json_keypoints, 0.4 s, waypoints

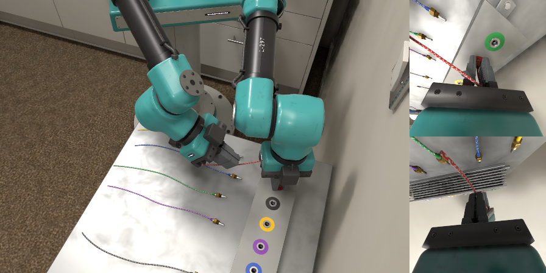R 809 26 89, 39 69 -61, -87 49 0, 1. L 866 121 77, 5 0 -100, 14 99 0, 11. Camera 1203 -96 739, -58 10 -81, 16 99 1
{"right": {"points": [762.3, -57.5, 162.1, 817.9, 20.4, 89.0, 799.2, 30.9, 89.0]}, "left": {"points": [859.3, 121.6, 196.7, 867.8, 136.6, 77.0, 863.3, 105.9, 76.8]}}

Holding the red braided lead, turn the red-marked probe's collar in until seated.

{"right": {"points": [762.3, -57.7, 162.0, 825.3, 16.0, 88.8, 791.7, 34.8, 88.9]}, "left": {"points": [859.4, 121.0, 196.8, 868.6, 140.9, 77.0, 862.7, 100.3, 76.8]}}
